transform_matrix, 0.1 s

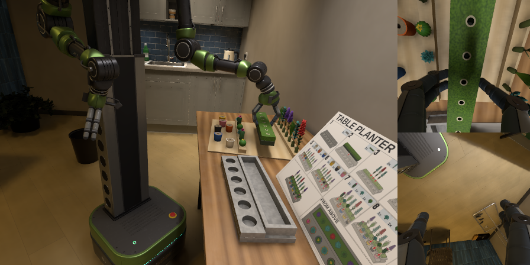R 137 -266 119, 7 -35 -93, 89 -40 22, 126, tips 0 -75 146, 12 74 147, -12 74 147. L 507 368 110, 0 -1 -100, 84 54 -1, 49, tips 0 33 144, 12 -33 146, -12 -33 146. Base. Camera 891 -566 453, -59 71 -40, 75 66 6
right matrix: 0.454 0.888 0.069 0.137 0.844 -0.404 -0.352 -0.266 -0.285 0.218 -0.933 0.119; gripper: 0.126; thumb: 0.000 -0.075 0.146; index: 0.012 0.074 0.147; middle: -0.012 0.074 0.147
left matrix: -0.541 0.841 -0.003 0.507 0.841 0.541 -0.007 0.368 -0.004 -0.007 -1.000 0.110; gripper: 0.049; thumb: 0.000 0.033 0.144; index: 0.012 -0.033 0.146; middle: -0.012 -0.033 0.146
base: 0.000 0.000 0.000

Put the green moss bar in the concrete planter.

right matrix: 0.454 0.888 0.070 0.137 0.845 -0.404 -0.351 -0.267 -0.284 0.219 -0.934 0.119
left matrix: -0.563 0.826 -0.004 0.528 0.826 0.563 -0.007 0.305 -0.004 -0.007 -1.000 0.134; gripper: 0.034; thumb: 0.000 0.010 0.138; index: 0.012 -0.013 0.141; middle: -0.012 -0.013 0.142
